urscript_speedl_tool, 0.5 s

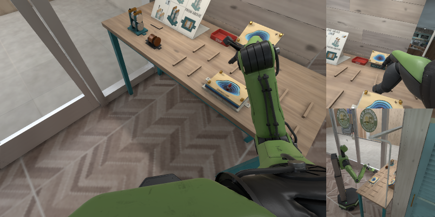R 296 354 472, -3 84 54, 74 -35 58, 39, tips 15 9 125, 15 84 126, 6 44 74, -10 40 66. Base. Head -8 58. Camera 540, 0 85 53, 100 0 0

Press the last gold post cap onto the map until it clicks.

halt
